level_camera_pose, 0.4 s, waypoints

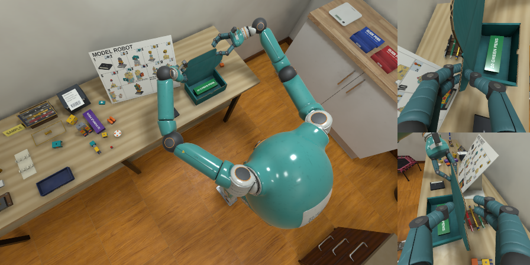R 155 852 790, -85 48 -23, -32 -13 94, 35, tips 0 -26 146, 12 26 146, -12 27 146. L -21 930 678, 32 76 57, 68 24 -69, 0, tips 0 8 145, 12 -8 146, -12 -7 147. Base. Camera 1877, 7 94 34, 100 -7 0
R539713448415548477468487594035t500500500i500500500m500500500 L495733419532576557568524431000t500500500i500500500m500500500 B500500500

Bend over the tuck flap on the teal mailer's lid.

R535716445415548477468487594021t500508500i500492500m500494500 L495732420532575557568524431000t500488495i500507496m500510495
